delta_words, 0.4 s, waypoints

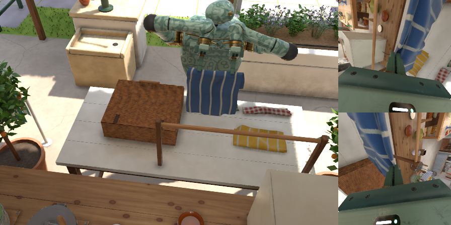R 152 1019 1258, -18 75 -63, -3 -65 -76, 2. L 318 1018 1232, -11 72 -68, 10 69 72, 2. Base. Camera 1474, 0 73 68, 100 0 0

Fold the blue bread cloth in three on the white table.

R right 4 down 67 away 27 tipaway 4 tipleft 1 open 2 L right 5 down 67 away 27 tipaway 4 tipright 1 open 2 B500500500
